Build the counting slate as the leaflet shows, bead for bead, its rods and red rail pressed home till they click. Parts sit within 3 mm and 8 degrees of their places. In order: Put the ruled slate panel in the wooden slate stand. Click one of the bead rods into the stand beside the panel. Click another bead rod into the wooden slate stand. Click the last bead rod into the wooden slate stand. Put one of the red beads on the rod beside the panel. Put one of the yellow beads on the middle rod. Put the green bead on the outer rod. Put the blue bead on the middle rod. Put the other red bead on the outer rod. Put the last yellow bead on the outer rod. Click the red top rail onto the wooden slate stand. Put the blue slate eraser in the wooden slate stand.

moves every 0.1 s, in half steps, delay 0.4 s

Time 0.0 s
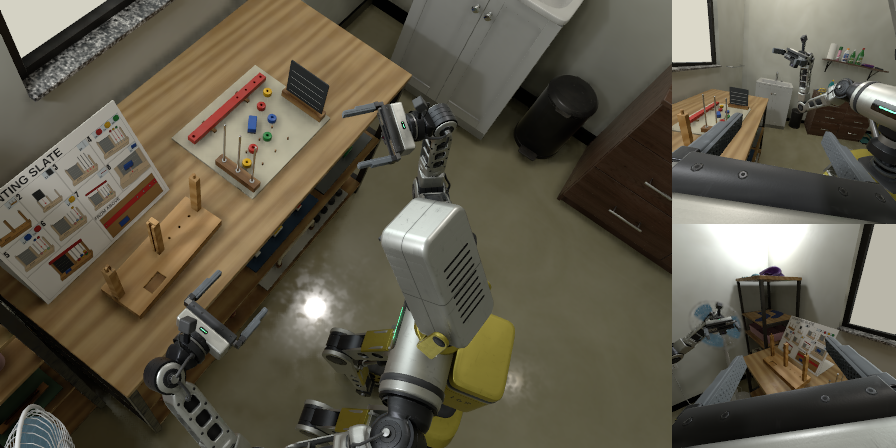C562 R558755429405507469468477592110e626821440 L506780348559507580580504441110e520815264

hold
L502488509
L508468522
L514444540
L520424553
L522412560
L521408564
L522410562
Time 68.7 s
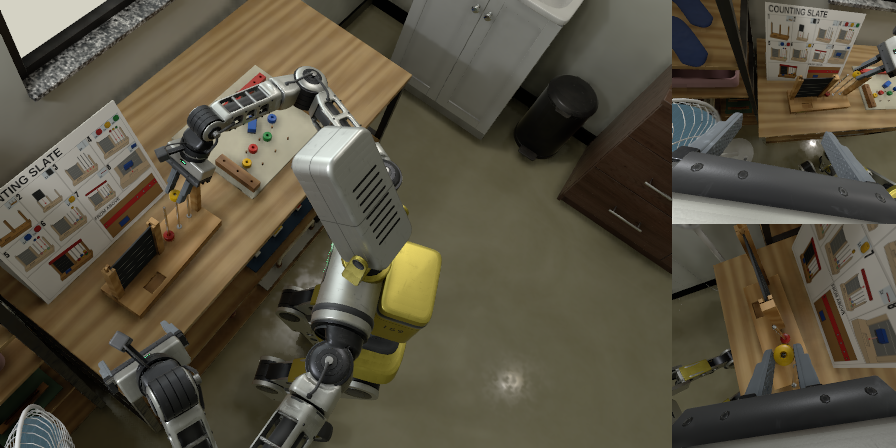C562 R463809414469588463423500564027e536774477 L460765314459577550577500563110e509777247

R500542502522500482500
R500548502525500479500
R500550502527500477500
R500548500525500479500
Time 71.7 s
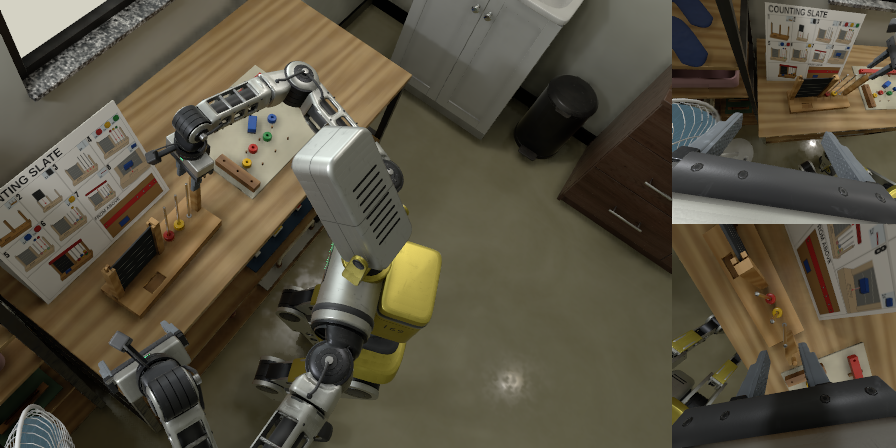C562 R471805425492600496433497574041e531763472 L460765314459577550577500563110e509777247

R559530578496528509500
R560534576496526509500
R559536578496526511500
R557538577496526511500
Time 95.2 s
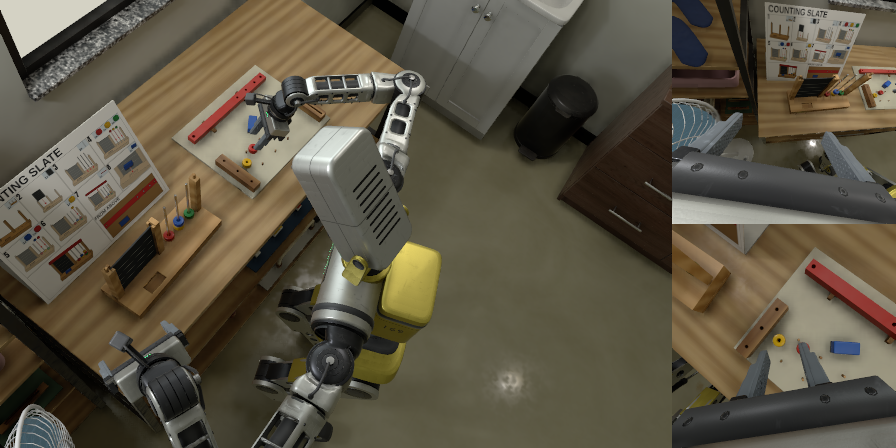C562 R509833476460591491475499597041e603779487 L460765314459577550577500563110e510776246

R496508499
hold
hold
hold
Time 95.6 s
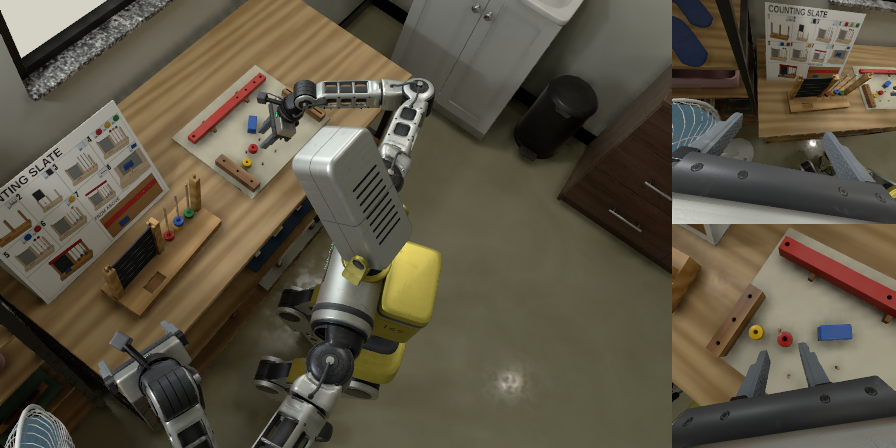C562 R512843484455589492483500599041e608781485 L460765314459577550577500563110e510776246

hold
R488522499
R476546497
R474554497
R478544495
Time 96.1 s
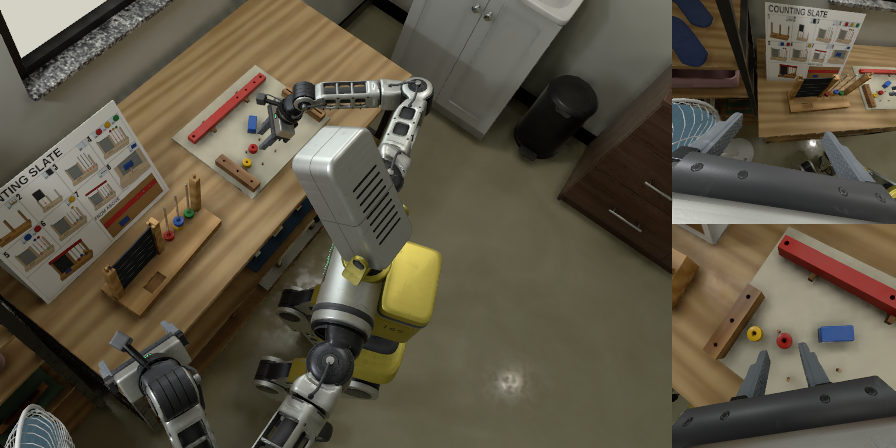C562 R512844484455589492483500599041e607781485 L460765314459577550577500563110e510776246

R488524498
R496508499
hold
R500500500500500500482
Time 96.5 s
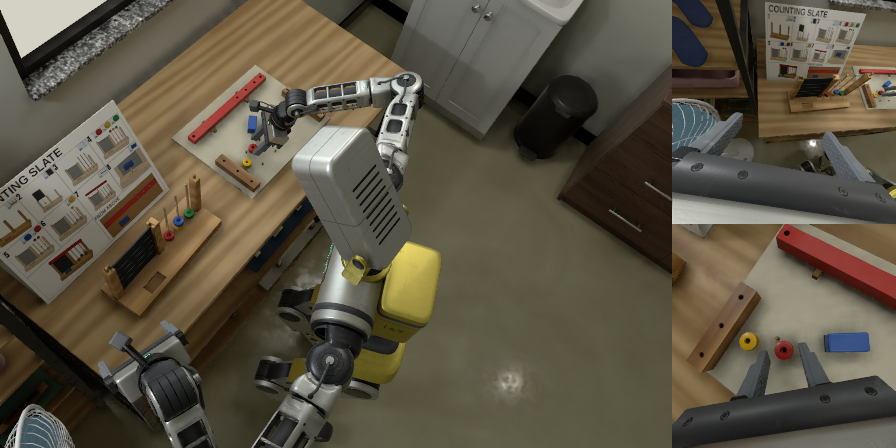C562 R508853483455589492483500599041e601779488 L460765314459577550577500563110e510776246

hold
hold
hold
hold
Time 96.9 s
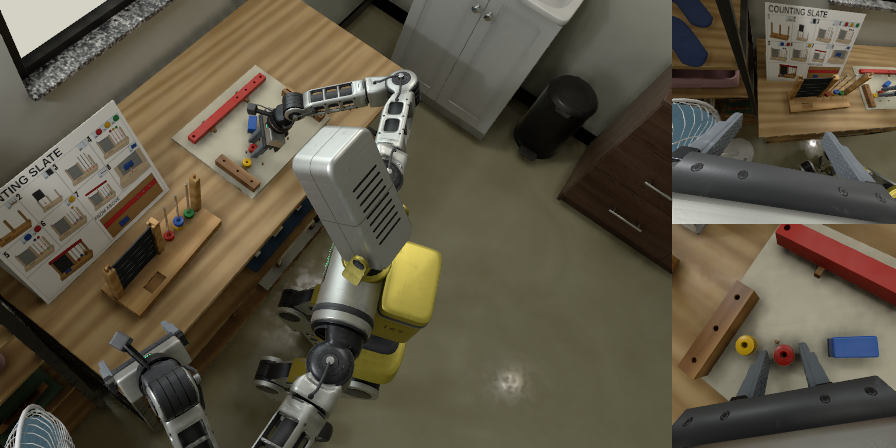C562 R507855483455589492483500599041e598779489 L460765314459577550577500563110e510776246

hold
R500484500
R498466498
R494442491500498500500
R486428479500494500500
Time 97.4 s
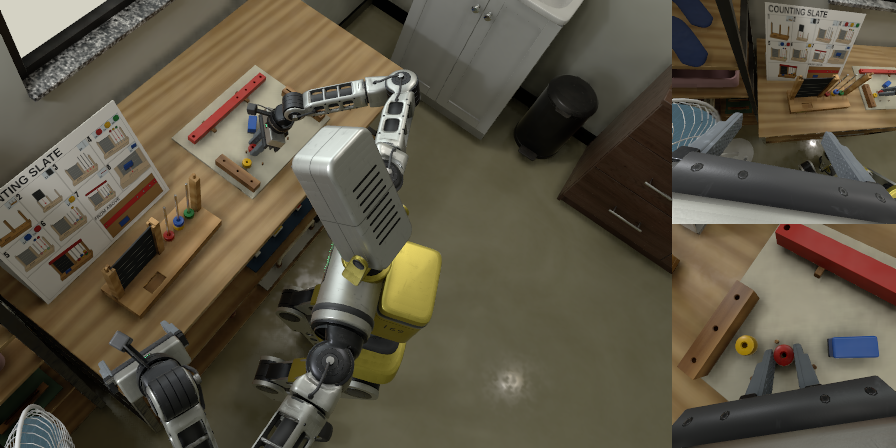C562 R507855483455589492483500599025e598779489 L460765314459577550577500563110e510776246

R472426457500486500500
R460432438500478500500
R453436431500474500500
R454438429500474500500
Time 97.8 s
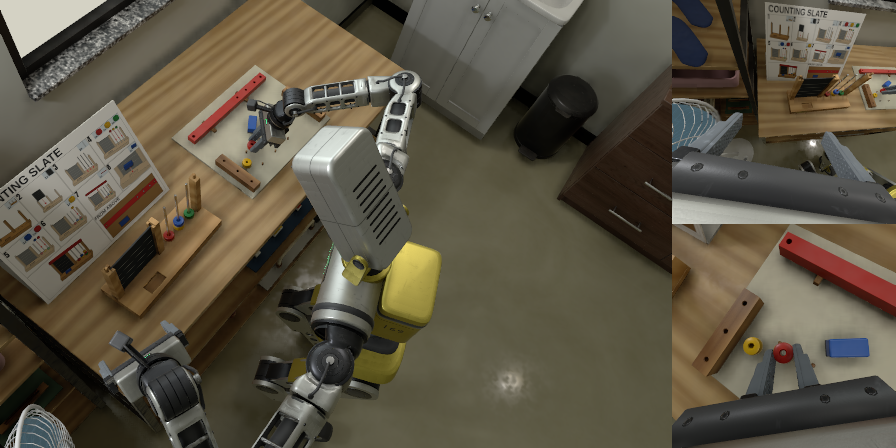C562 R506848482455589492482500598026e600779488 L460765314459577550577500563110e510776246

R456438429498476500500
R456436429498476500500e434470504
R455436431500476500500e432464502
R455436431500476500500e431462498 Le498504502
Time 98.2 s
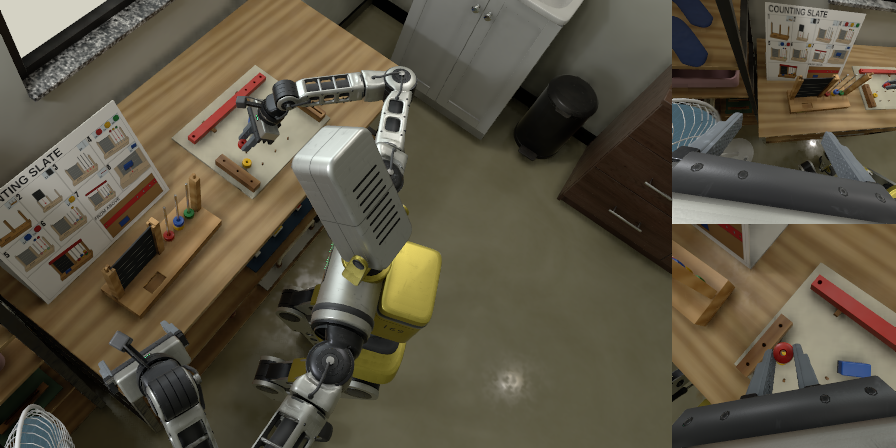C562 R499833471457589486469500595026e593777490 L460765314459577550577500563110e510776246

R456438429500476500500e426460491
R456438429500476500500
R454442429500474500500
R452448425500474500500
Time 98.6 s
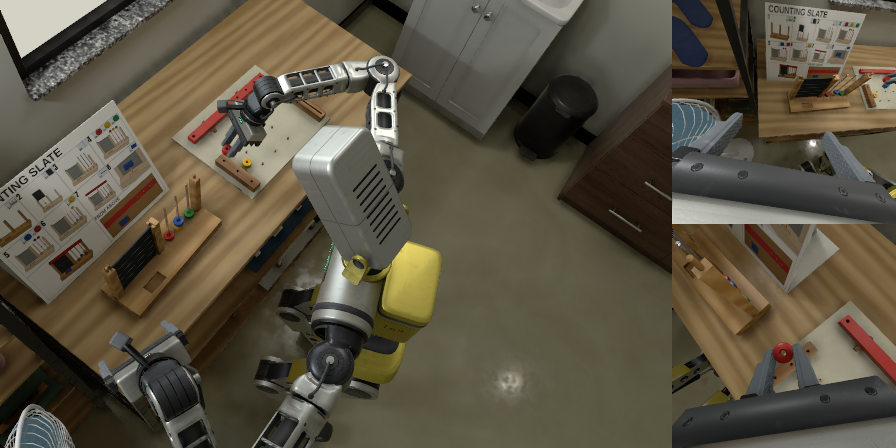C562 R489820456460589478452500588026e579771491 L460765314459577550577500563110e510775246

R449460420500476500500
R449472422500478502500
R460494436498482502500
R474514458498486500500
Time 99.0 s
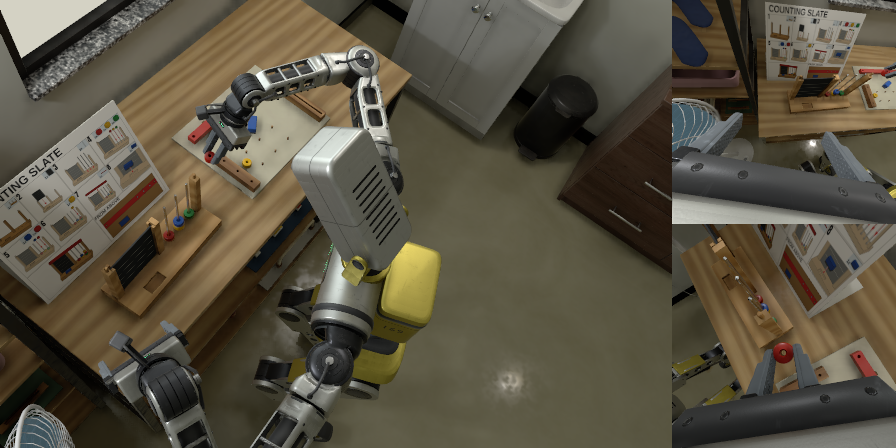C562 R480806441465589472437500578026e563763488 L460765314459577550577500563110e509777247

R488520479
R495516495
hold
hold
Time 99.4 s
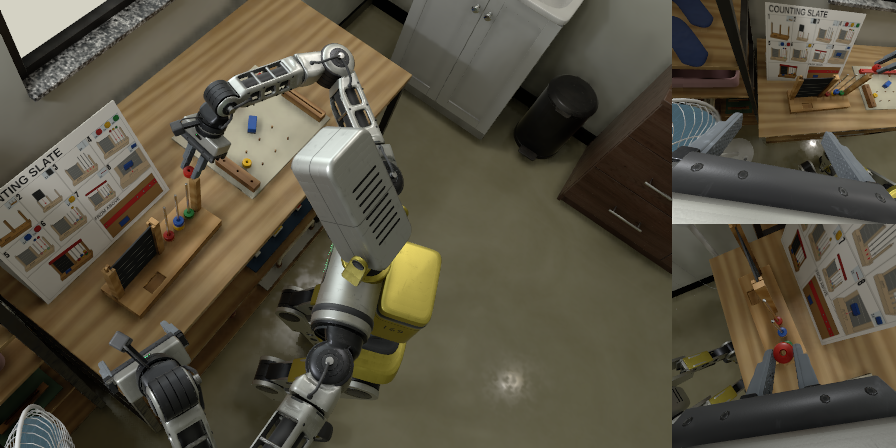C562 R470801425470589466425500566026e547758481 L460765314459577550577500563110e509776247

R500500500
hold
hold
R502504500502500502500
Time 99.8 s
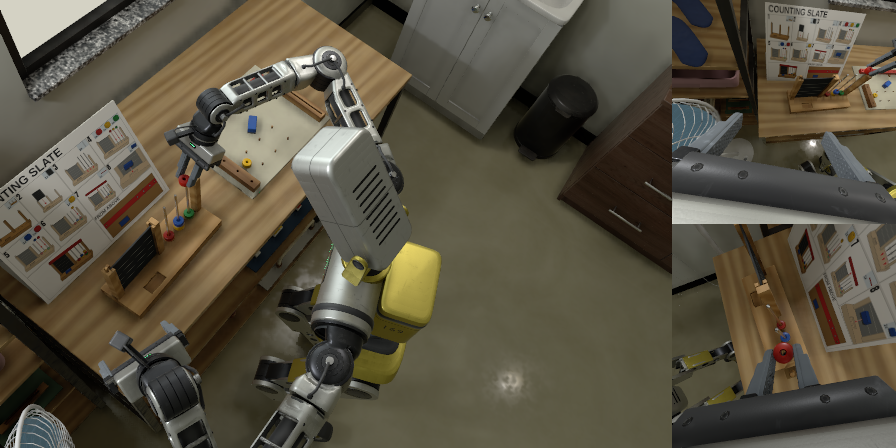C562 R468804422471589465423501564026e544759480 L460765314459577550577500563110e509776247

R504508503
R503514505
R502518502
R500518500
R500518500
hold
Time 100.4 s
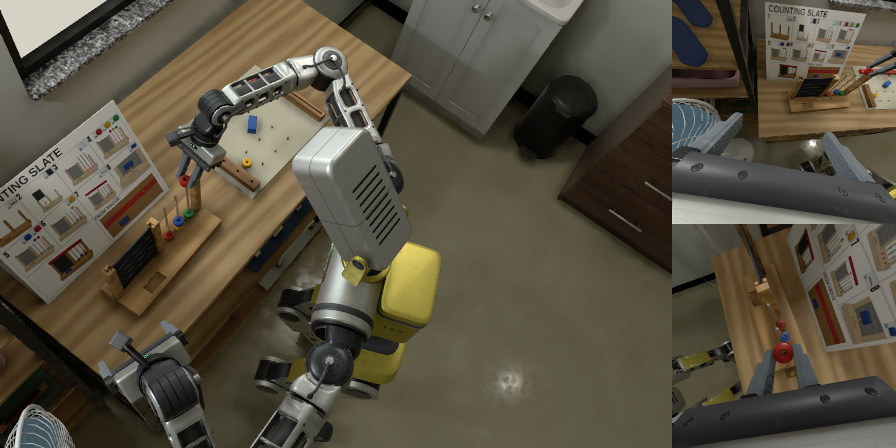C562 R468805422470589466423499564026e545759481 L460765314459577550577500563110e509777247

R500504500
hold
hold
R500508500505500495500e491490494
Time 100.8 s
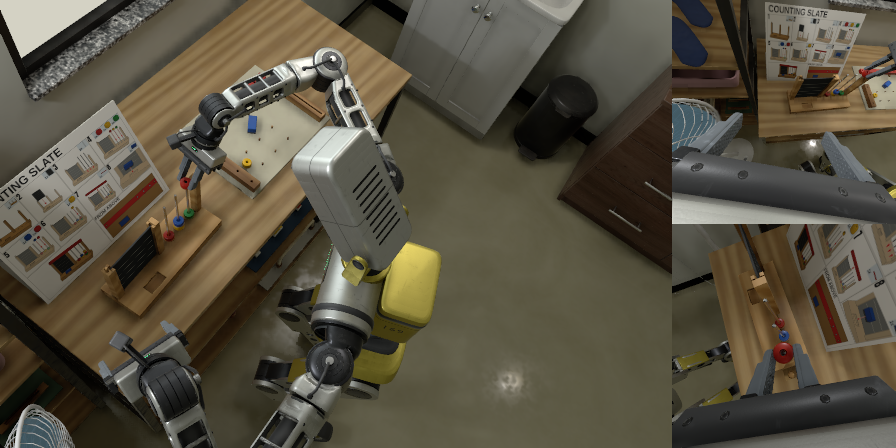C562 R468809423470589466423499564026e545761481 L460765314459577550577500563110e509777247

R500520500510500490500e479486485
R500532500517500485500
R500540500520500482500
R500544500523500480500
R500548500524500481500
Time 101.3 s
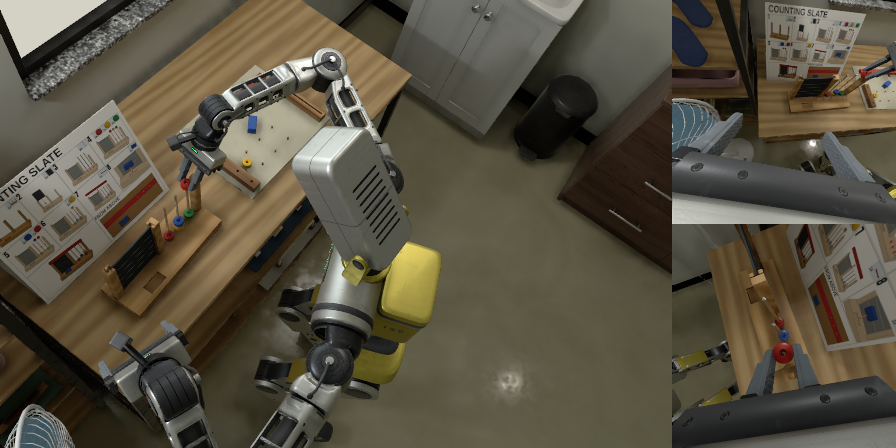C562 R469810423472590467423500564026e544760481 L460765314459577550577500563110e510776247

R500546500524500481500
R500540500522500482500
R500530500517500487500
R500520500510500492500
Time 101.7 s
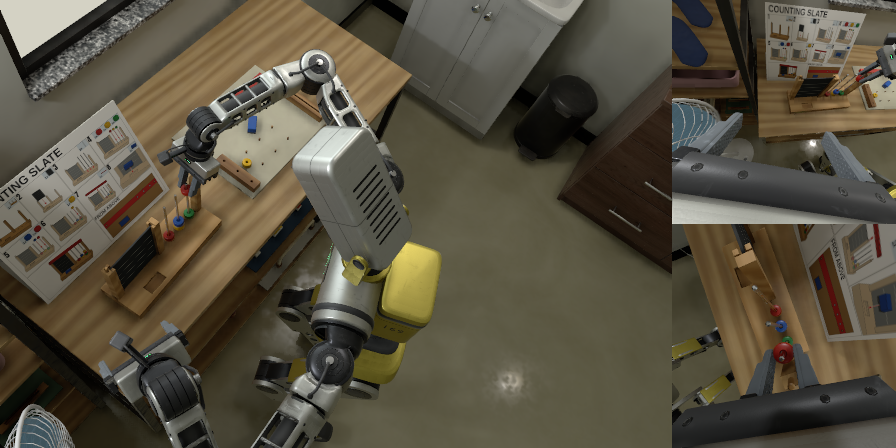C562 R469817423483596480423500564026e537758475 L460765314459577550577500563110e510776247

R500510500505500495500
hold
hold
R500502500500500500508
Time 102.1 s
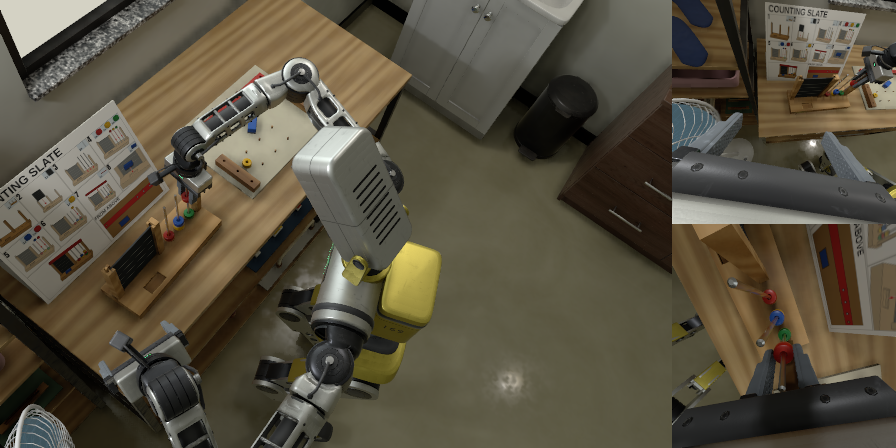C562 R469826423496600495423500564026e528758468 L460765314459577550577500563110e510776247

hold
hold
hold
hold
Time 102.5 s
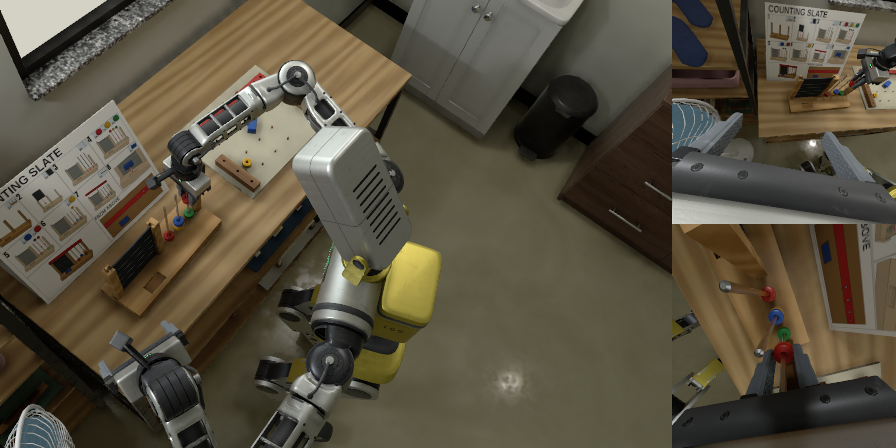C562 R469827423498600498423500564026e527758467 L460765314459577550577500563110e510776247

hold
R498472500
R498444500
R500414500
R504402503498500500507e517456497
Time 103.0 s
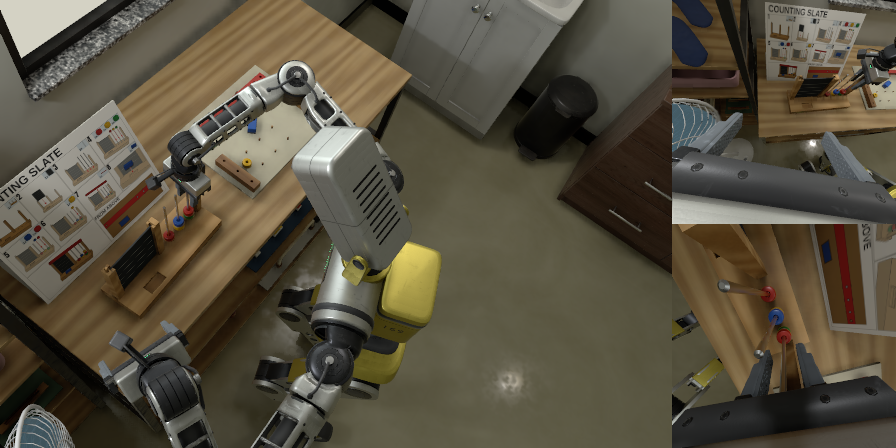C562 R469827423498600498423500564034e526758467 L460765314459577550577500563110e510776247

R515418515495502503500
R528452534494504507500
R542500554492506509500
R550534564490506510500
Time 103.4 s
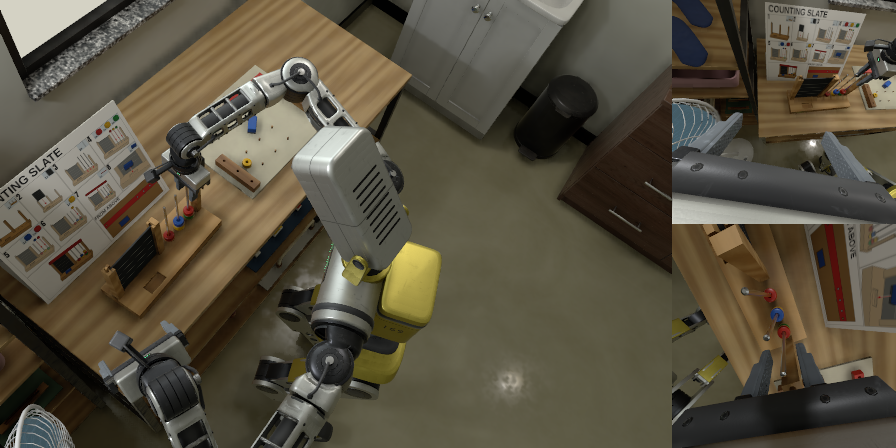C562 R468817423498600498423500564034e528754466 L460765314459577550577500563110e510776247

R555552569487506512500
R555554571487506512500
R555554571487508512500
R555552571487508512500
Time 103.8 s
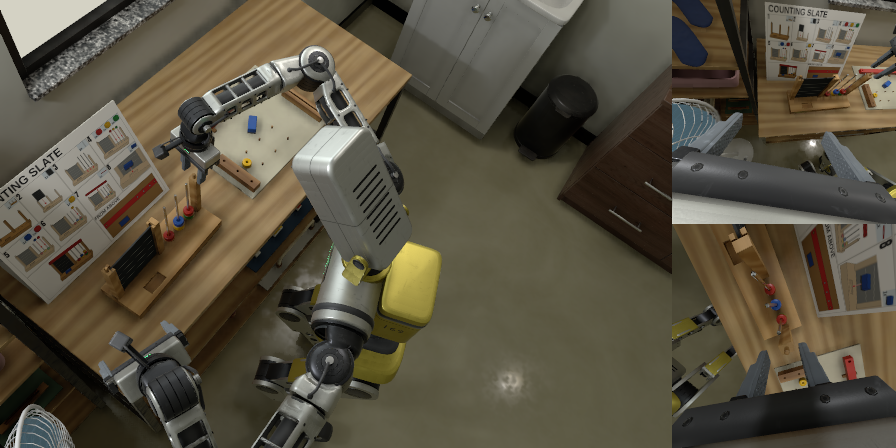C562 R474806429493600494425499566041e537751473 L460765314459577550577500563110e510776246

R557550571489506512500
R557550571490506510500
R555552571488506510500
R555552571487508512500
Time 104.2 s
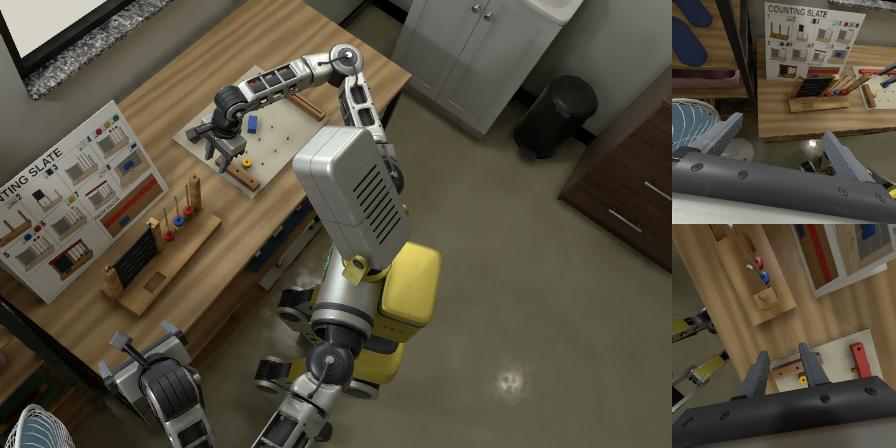C562 R485817444484598485428499570041e558761487 L460765314459577550577500563110e510776246

R555552571489508512500
R552550566489506512500
R533552546492504509500
R515550524495504505500
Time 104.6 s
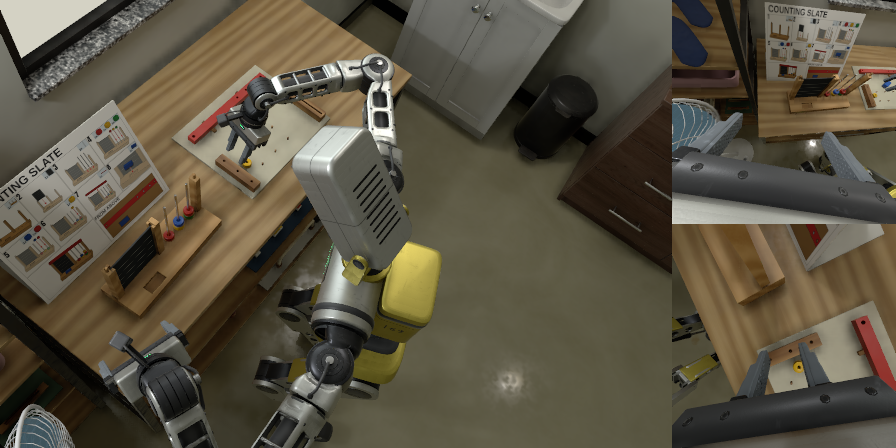C562 R497828459475594478432499573041e580772491 L460765314459577550577500563110e510776246

R501536506
R496520499
R496508497
hold
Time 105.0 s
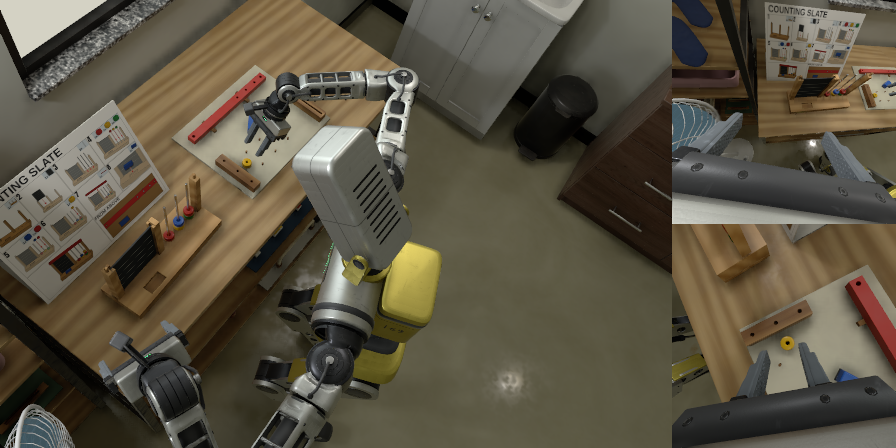C562 R507839472466590472435500576041e597778489 L460765314459577550577500563110e510776246

hold
hold
hold
R489524492
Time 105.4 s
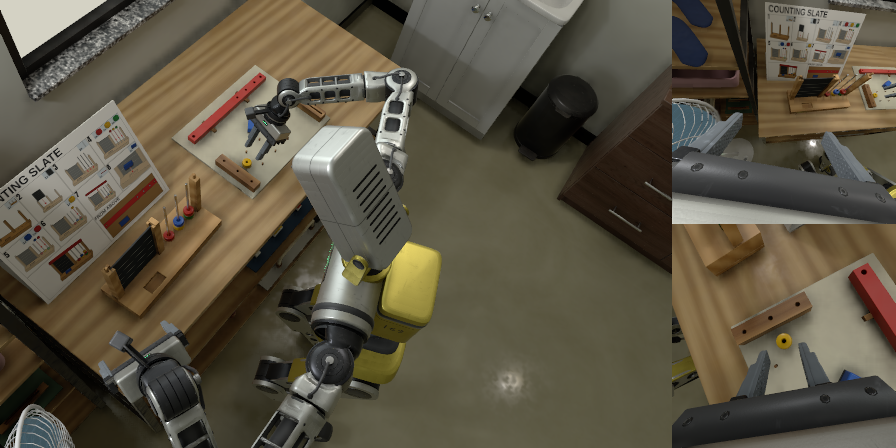C562 R507844473465589471436500577041e597778489 L460765314459577550577500563110e510776246

R482546486
R481552484
R482542486
R489526492
R496510497
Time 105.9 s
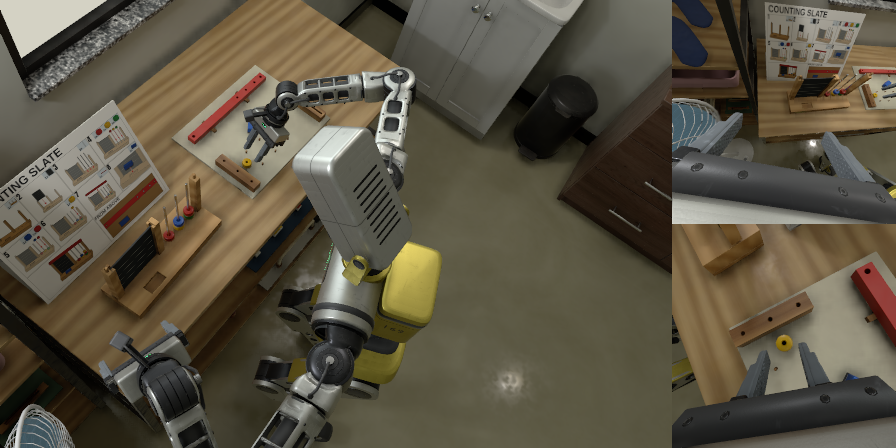C562 R506847472465589471436500577041e595778489 L460765314459577550577500563110e510776247

hold
R500500500500500500482
R500500500
hold
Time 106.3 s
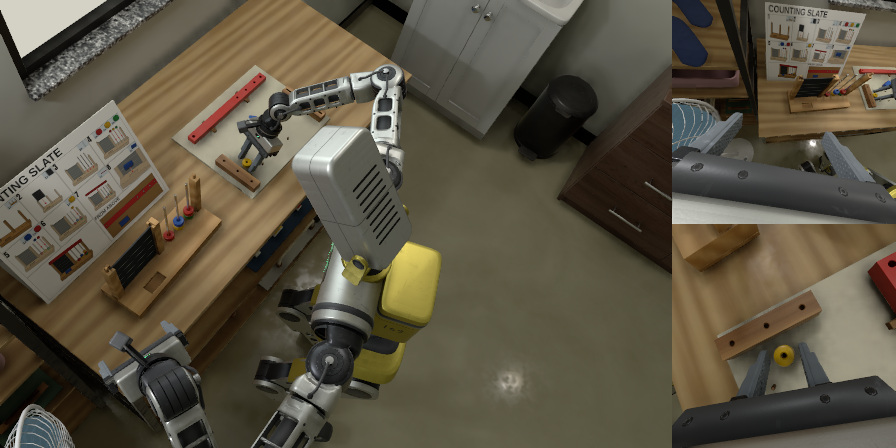C562 R503855469465589471436500577041e589778490 L460765314459577550577500563110e510776246

hold
hold
hold
R500484500
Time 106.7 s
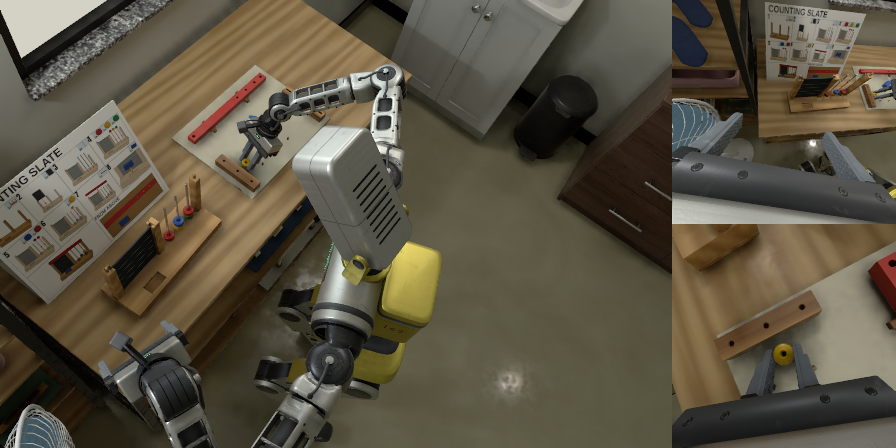C562 R503855469465589471436500577026e588778491 L460765314459577550577500563110e510776247

R498464500
R493438492500498500500
R489422483
R476414466500496500500
R467416454500494500500
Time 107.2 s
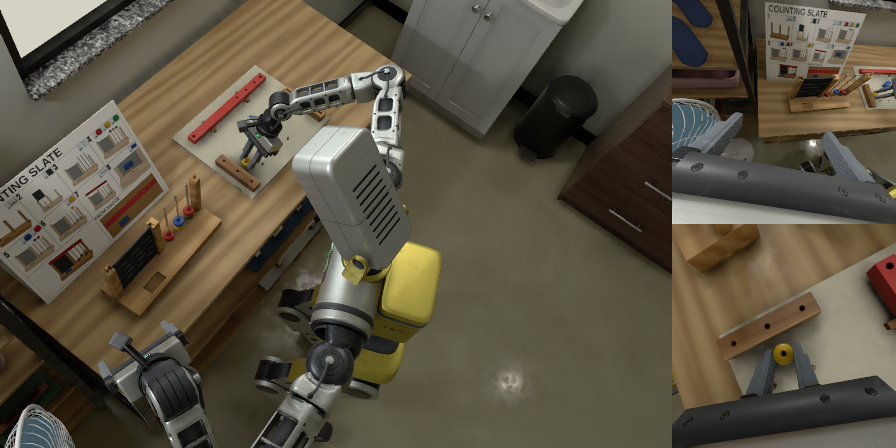C562 R503853469465589471436500577026e589778490 L460765314459577550577500563110e510776246

R460416447498492500500
R460416447498492500500
R461416445500492500500e447460499
R459418444500492500500
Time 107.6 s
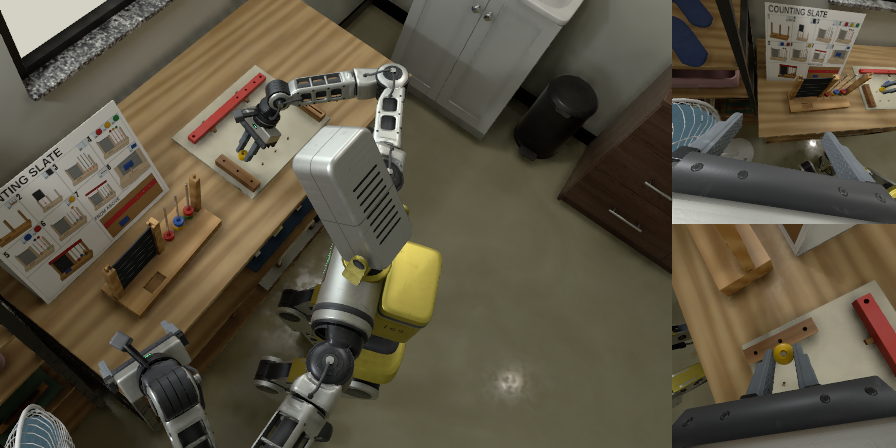C562 R499836464466589471434500576026e590777490 L460765314459577550577500563110e510776247

R455424442500492500500
R450434434500492500500
R446444427500494500500
R443454423500494500500
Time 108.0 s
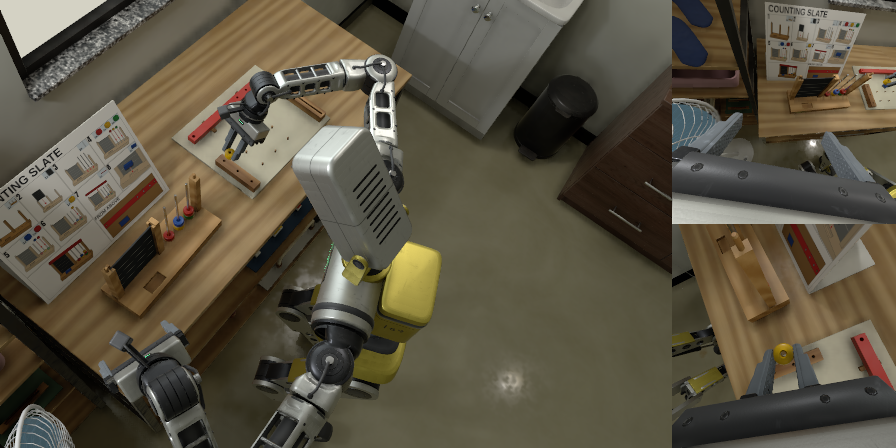C562 R491819453467589469430500572026e580771491 L460765314459577550577500563110e510776247

R442464418500492502500
R443474421498492502500e422466463
R454494437
R468512457500498500500
